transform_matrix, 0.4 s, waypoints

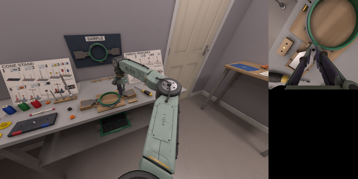R 802 171 38, 0 0 -100, 39 92 0, 16. Base. Camera 243 10 482, 80 9 -59, 11 -99 0
matrix: -0.920 0.391 -0.002 0.802 0.391 0.920 0.001 0.171 0.003 0.000 -1.000 0.038; gripper: 0.016
base: 0.000 0.000 0.000

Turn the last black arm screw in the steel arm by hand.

matrix: -0.853 -0.521 0.000 0.802 -0.521 0.853 0.001 0.178 0.000 0.001 -1.000 0.037
